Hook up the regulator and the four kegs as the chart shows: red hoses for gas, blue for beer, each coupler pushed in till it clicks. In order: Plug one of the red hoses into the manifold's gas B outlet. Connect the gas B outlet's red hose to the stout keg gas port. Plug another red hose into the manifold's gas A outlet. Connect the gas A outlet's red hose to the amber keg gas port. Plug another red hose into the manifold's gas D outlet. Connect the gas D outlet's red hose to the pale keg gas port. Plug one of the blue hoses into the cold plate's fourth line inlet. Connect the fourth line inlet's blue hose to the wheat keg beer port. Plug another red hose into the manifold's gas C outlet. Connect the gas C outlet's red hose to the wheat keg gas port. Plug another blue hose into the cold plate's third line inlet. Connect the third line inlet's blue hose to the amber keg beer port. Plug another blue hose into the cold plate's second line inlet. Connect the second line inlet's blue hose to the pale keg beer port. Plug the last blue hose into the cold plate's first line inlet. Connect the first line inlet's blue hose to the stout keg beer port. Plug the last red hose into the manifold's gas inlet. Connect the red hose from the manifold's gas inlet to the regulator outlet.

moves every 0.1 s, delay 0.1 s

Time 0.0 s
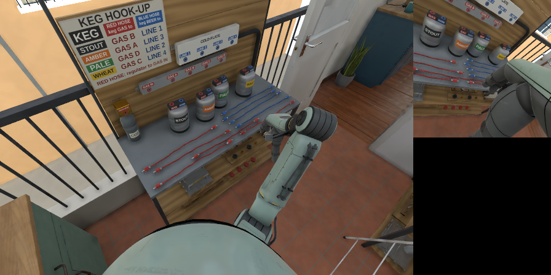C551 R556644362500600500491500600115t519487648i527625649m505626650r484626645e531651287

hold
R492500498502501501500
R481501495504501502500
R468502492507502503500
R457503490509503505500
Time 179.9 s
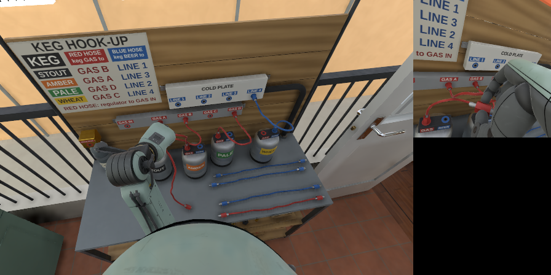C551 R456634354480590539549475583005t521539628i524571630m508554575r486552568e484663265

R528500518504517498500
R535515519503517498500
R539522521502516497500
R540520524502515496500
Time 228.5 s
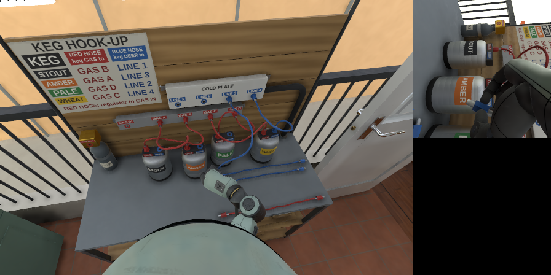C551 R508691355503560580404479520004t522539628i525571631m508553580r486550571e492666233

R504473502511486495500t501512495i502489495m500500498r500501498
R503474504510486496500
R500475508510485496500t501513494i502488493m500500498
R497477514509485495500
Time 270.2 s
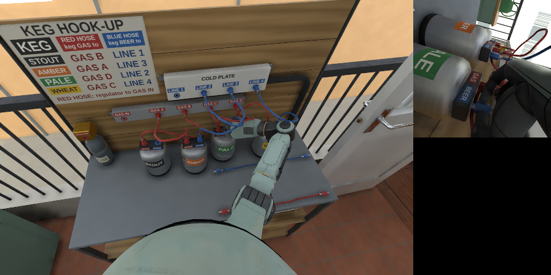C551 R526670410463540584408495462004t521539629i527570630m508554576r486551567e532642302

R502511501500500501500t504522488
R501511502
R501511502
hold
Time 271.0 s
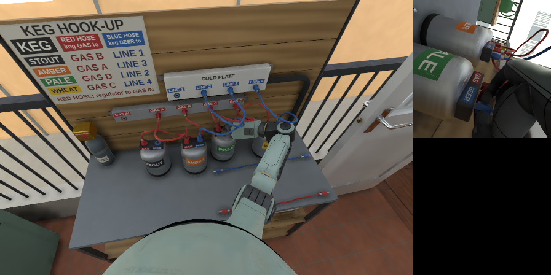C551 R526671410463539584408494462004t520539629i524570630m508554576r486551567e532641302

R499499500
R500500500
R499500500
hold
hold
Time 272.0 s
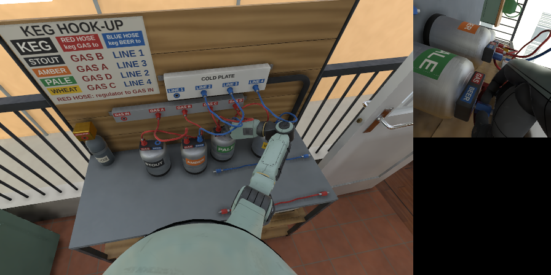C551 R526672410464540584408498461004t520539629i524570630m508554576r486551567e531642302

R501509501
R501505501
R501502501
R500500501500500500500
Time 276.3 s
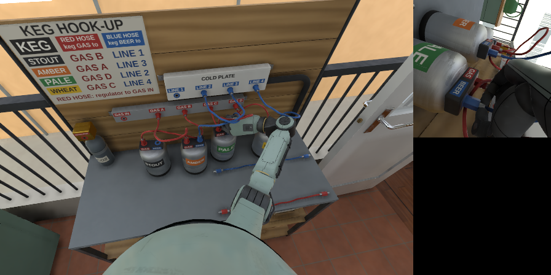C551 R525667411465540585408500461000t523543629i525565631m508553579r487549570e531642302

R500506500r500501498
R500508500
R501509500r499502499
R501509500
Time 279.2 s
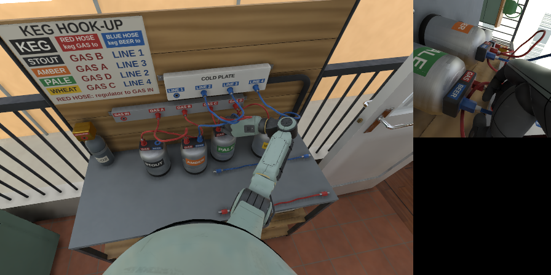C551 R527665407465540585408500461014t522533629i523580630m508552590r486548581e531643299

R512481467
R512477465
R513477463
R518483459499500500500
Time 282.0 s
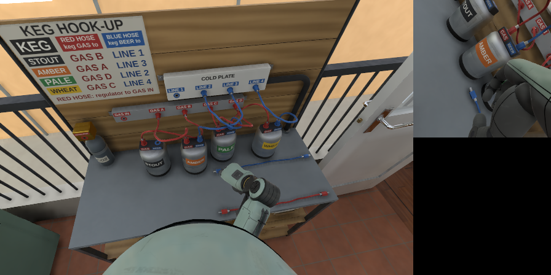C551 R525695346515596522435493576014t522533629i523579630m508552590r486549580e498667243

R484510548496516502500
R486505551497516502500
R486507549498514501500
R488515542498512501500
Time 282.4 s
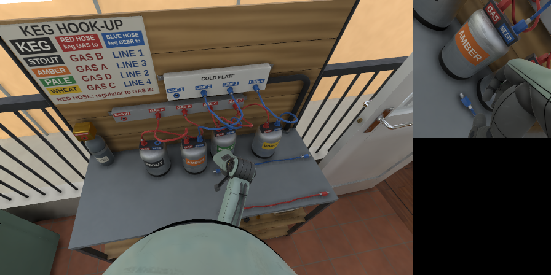C551 R518700366516598510456499590014t522533629i523579630m508552590r486549580e502666254

R491522532499509501500
R496525518501505501500
R499521507501502500500
R500510501
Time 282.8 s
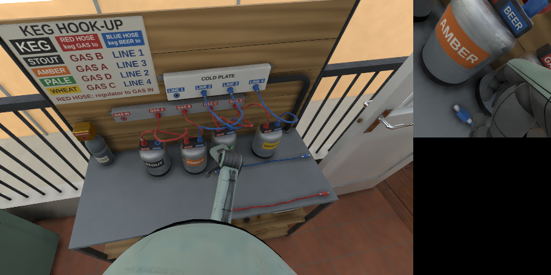C551 R515710377516599505466501594014t522533629i523579630m508552590r486549580e503665264

hold
hold
R500500501
hold
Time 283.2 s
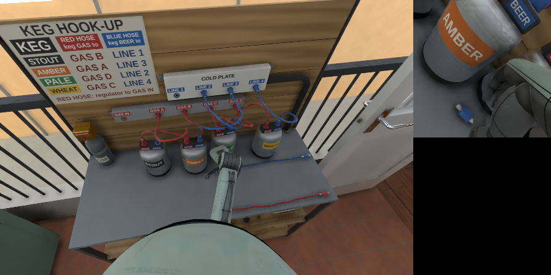C551 R515712377517598506467500594014t522533629i523579630m508552590r486549580e502665263

Re500497499
R500500500e500491499
R500501500e500487498
Re500485498
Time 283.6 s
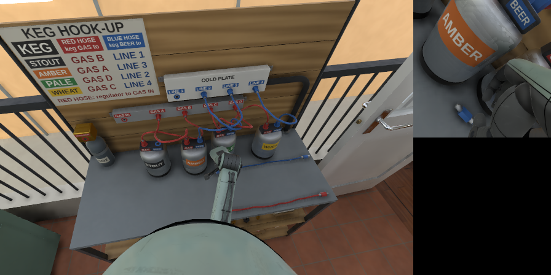C551 R515714377517598506466500594014t522533629i523580630m508552590r486549580e502665263

Re500484498
R500500500e500485499
R500499500e500488499
Re500492499
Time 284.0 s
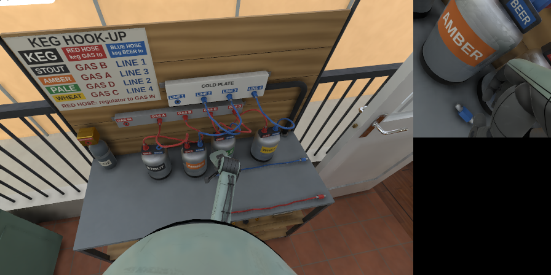C551 R515721377517598505466500594014t522533629i523579630m508552590r486549580e502665263

hold
hold
hold
hold
R500501500
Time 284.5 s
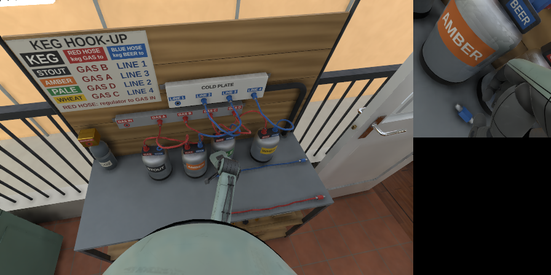C551 R515722377517598506466500594014t522533629i523579630m508552590r486549580e502665263

R500507500t500504500i500496500
R501511500t500508500i501493500
R501508500t500510500i501495500
R500504500i501495500
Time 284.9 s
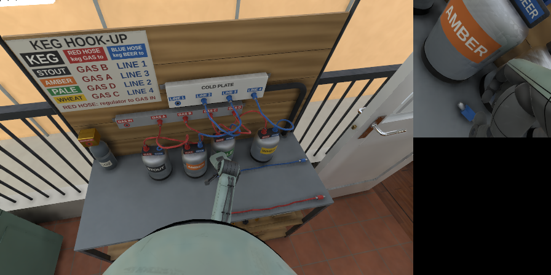C551 R515726377517598506466500594007t522538629i524575631m508552590r486549580e502665263

R500506500501499501500t500502500i500498500
R500511500t500498498i500495498m500500498r501500498
R501512500500500500500t500494500i500499500m500500499r501500500
R500510501t500499500i500498500m500500501
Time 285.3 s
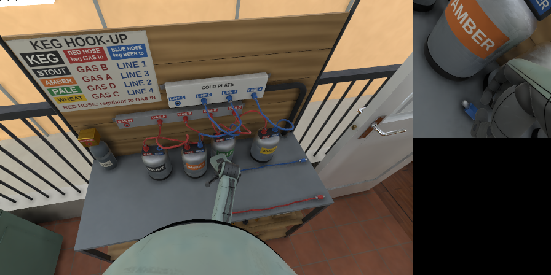C551 R515729377516599506466499594001t522541628i524571630m508552589r487549579e503665263

R500509500t500503501i500499501m500500501
R500508499t500508497i501493497m500500499r500500498
R501505494t500501500i500499500m500501500r500499500
R502502487t500502499i500498499m500500501
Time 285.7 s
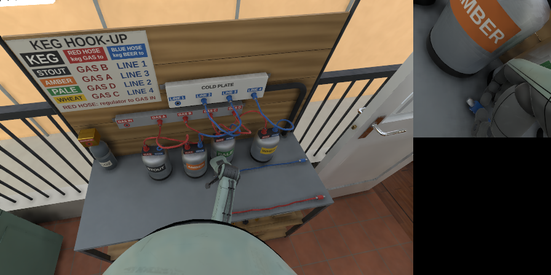C551 R515733377516599506466499594000t522543628i525568630m508552589r487549579e503665264

R503502483t501503500i500498500m500500499r500500499
R503501483t500503499m500500497r500500497
R503501485m500500496
R502502488i501497499m500500497r500500497
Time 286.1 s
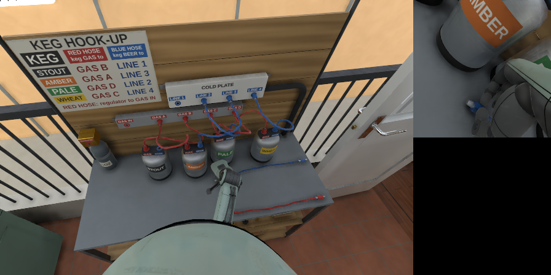C551 R516733371516598507466499594000t522543628i524569630m508553587r487548578e502666258

R501502493m500500497
Rr499501498
Rm500500497r499501498
Rr500501498
R500502499499500501500
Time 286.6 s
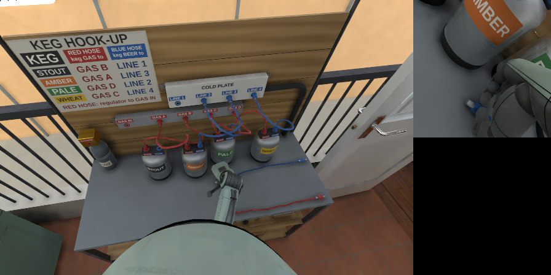C551 R517733368516598507466499594000t522543628i525569630m508553583r486549574e501666255

R503500500497499506500t500501500i500499500m500500501r500500501
R506497501495499512500t500499500i500501500
R508494503494499515500
R509493505493498517500t500497500i500503500m500500502r500499502
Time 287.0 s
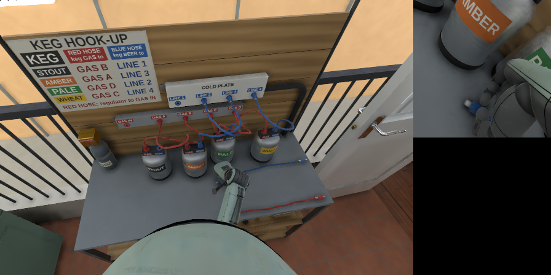C551 R518732369504600502465500594000t522543628i525569630m508553583r486549575e503665259

R509493505493498518500t500494500i499506500m500500504r500499503
R509492505493499517500t500491501i498509500m500500505r500499504
R509493504493499517500
R509494504493499518500m500500502r500500502
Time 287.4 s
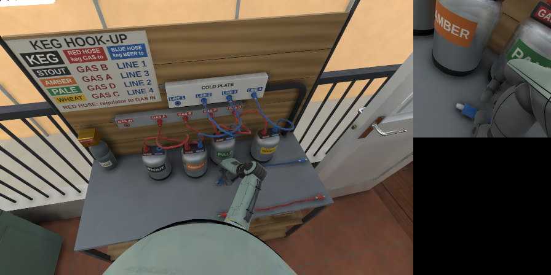C551 R521729370478597491463500593010t522536628i524577630m508553588r486548578e511662271

R508494504493499518500m500500501
R506496503493498516500i500501500m500500501
R496503499494499513500
R486511494496500509500
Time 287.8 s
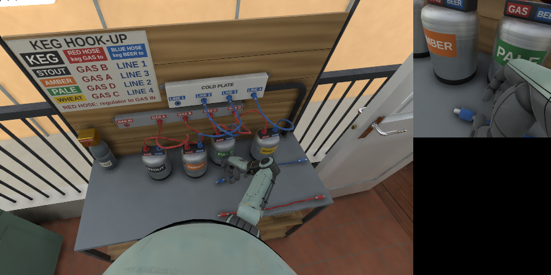C551 R522727371454587480461500592013t522533629i523579631m508553589r486548579e522655284

R483518493498500505500
R486519494
R492518497
R497515499
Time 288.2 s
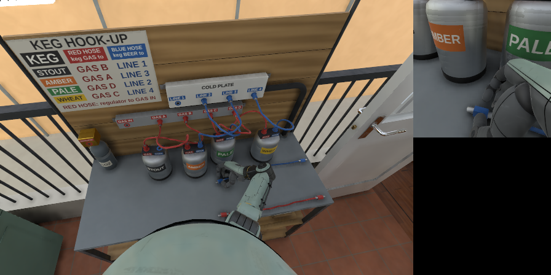C551 R516734368448582478461500592014t522533629i523580631m508553589r486548579e523654287

R500508500
hold
R500504499
Rr501500501
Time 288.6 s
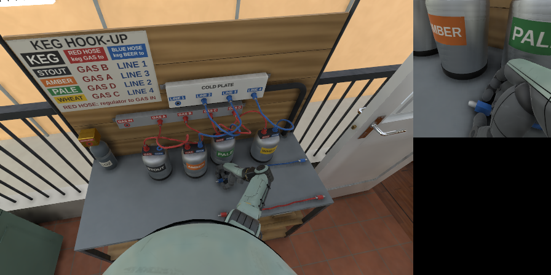C551 R515737369448583479461499592013t522534629i523580631m508553589r486548579e523653288

R501503499t500502500i500498500
R501504499t500505500i501495500r500500501
hold
Rt500501500i501495500
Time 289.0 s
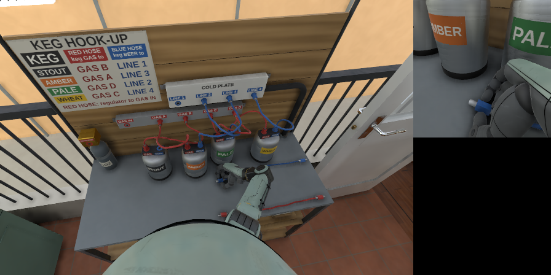C551 R516737369449583479460499592010t523536629i524577631m508553589r486548579e523653288

Rt499497500i500495500
Rt500499499i500498499
Rt500506498i501494497m500500497r500501498
Rt501512496i502490495m500500496r501500496
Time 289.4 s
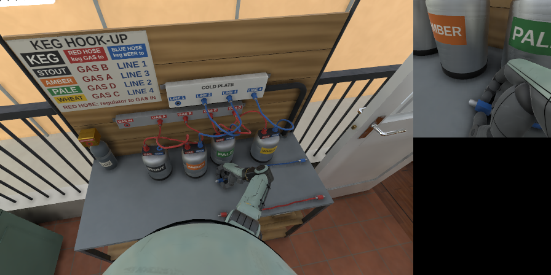C551 R516737369449583479461499592008t523535628i524573630m508553589r486548579e523653288

Rt501513495i502489494
R500504499i502489495m500500496r500500496
R500505498t501512495m500500496
R499505498m500500496r500500497
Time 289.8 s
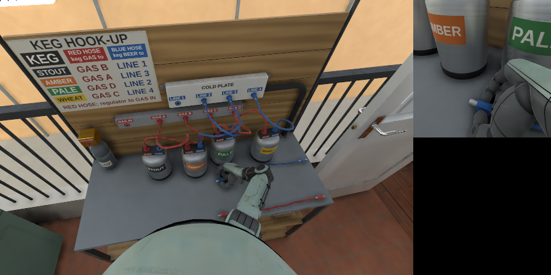C551 R516737369449583479460499592005t523538628i525571629m508553584r486549575e523653288

R499505498m500500496r501501497
Rt500512495m500500496r501501497
hold
Rm500501497r500501497
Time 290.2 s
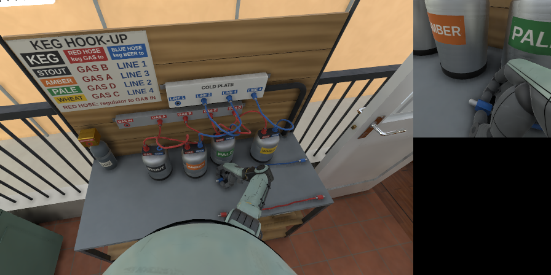C551 R516737369449583479460499592005t523538628i525571629m508553579r487550572e523653288

R499502498
R498492497
R497479497t501512495m500501499r500501497
R494473495499502500500t502511495i501491496
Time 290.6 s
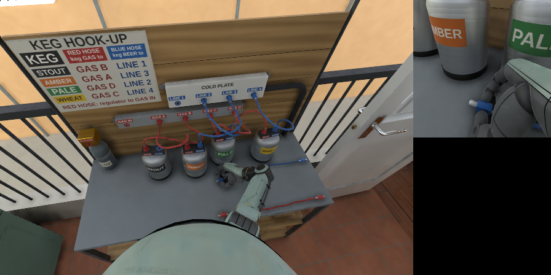C551 R515734368449583478461500592005t521538628i525571629m508554577r486551570e522654286

R490475491499503499500t503512495i501490496m500500499
R488478489499504499500
R486477488499505498500
R482476485499505498500t503512494
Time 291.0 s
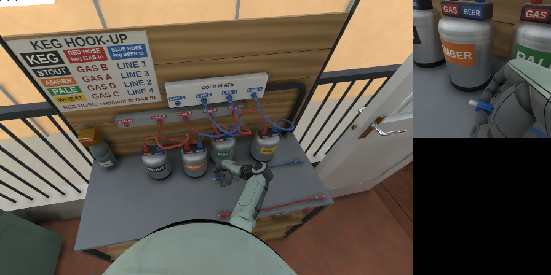C551 R511723364449584480466501594005t521538629i524570629m508554576r486551567e516660276

R480475483499506498500
R478474481499507497500
R477472480499507497500
R475470479498507497500
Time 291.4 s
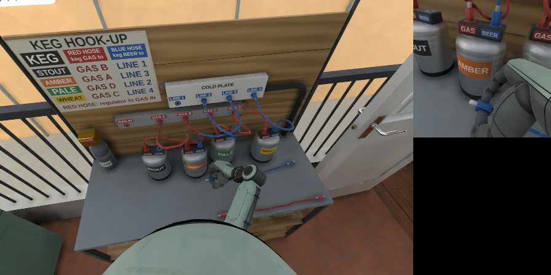C551 R502712357452586485476504597005t522538629i524570629m508554575r486551567e506665261

R474468477498508497500
R472466476498509497500
R471464477499509497500
R470463478500509496500
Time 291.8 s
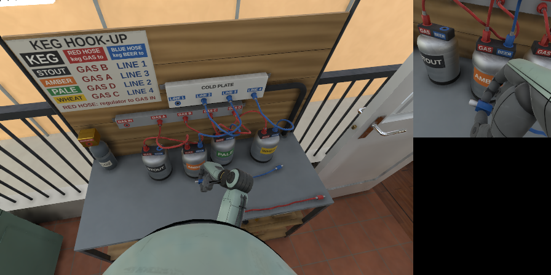C551 R491697347455589489489507599005t522538629i524570629m508554575r486551567e499667246

R469463481500510496500
R468463484501510497500
R470465489503509497500
R471467492504508497500
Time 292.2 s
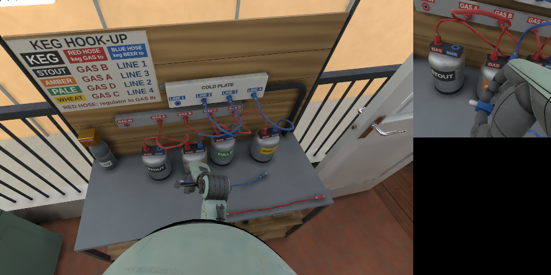C551 R477681339460592497506505600005t522538629i524570629m508554575r486551567e497666234

R472469496504507497500
R474472498505507498500
R475473500506507498500
R475472502506507498500
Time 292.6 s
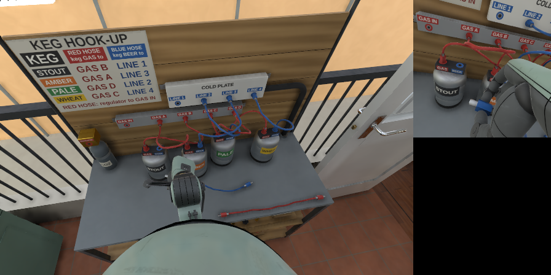C551 R465667338465593509518497598005t522538629i524570629m508554575r486551567e500666233

R474473504507507497500
R473473507508507497500
R472472508508507497500
R471471509509508497500
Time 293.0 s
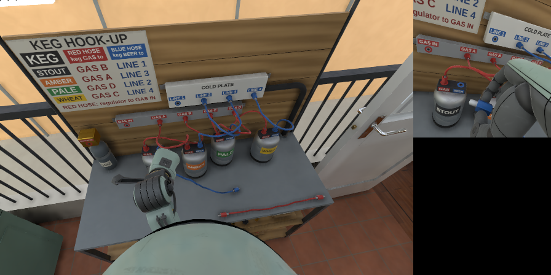C551 R454655341472593524529484594005t522538629i524570629m508554575r486551567e499667242

R469469510510509496500
R466466511511509496500
R465465511511509496500
R465465511511509496500
